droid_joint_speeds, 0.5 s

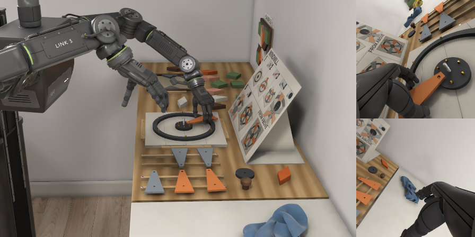R joints 149 71 -126 125 87 -74 52, 451 -278 321, 0 0 -100, 100 0 0, 81, tips 13 -10 103, 18 89 104, 3 90 105, -11 90 102, -24 88 86. L joints 87 65 -113 89 118 -32 -44, 532 315 31, 0 -1 -100, -67 74 -1, 49, tips 13 -8 105, 20 -70 105, 6 -70 105, -8 -34 54, -18 -34 48. Torso joints 693. Base. Camera 693 -1381 787, -13 90 -41, 99 15 1

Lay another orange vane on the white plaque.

[0.00, 0.00, 0.00, 0.00, 0.00, 0.00, 0.00, 0.00, 0.000, 0.000, 0.000, 0.000, 0.000, 0.000, 0.000, 0.000, 0.000, 0.000, 0.000, 0.000, 0.000, 0.000, 0.000, 0.22, 0.01, -0.08, 0.19, -0.29, -0.02, 0.49, 0.41, 0.000, -0.002, 0.000, 0.000, 0.000, 0.000, 0.000, 0.000, 0.000, 0.000, -0.001, 0.002, 0.002, 0.002, 0.003, 0.000, 0.000, 0.000, 0.000]
